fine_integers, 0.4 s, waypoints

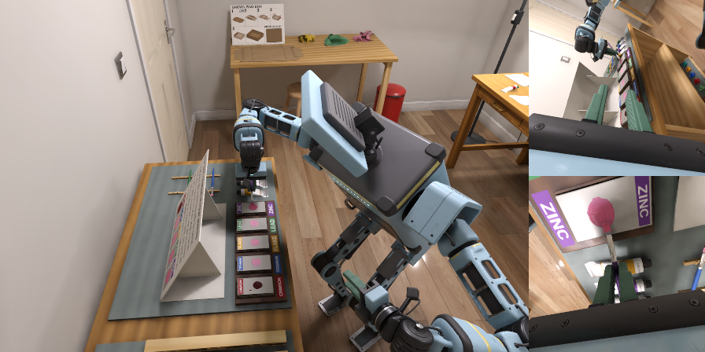R 364 -339 74, -9 -16 -98, 87 -49 0, 8. L 416 231 192, -13 -97 -21, -12 22 -97, 28. Base. Camera 887 565 972, -42 -65 -63, -83 55 -1
36432,-33886,7374,26186,15339,-2409,817,41602,23072,19217,160,-23109,18541,2813,0,0,0

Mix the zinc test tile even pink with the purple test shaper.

37333,-31571,7398,26174,15324,-2442,697,41623,23075,19197,164,-23102,18542,2813,0,4,1
